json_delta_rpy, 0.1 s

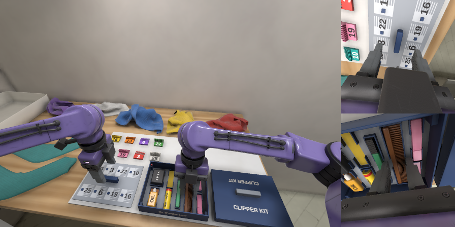R 380 -80 29, -20 4 -98, -19 -98 0, 32. L 438 188 81, 0 0 -100, -98 19 0, 60. Base. Camera 137 -5 521, 80 -5 -59, -6 -100 0

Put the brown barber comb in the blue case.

{"right": {"position": {"x": -0.2, "y": 0.4, "z": 1.4}, "grip": 0.40}}
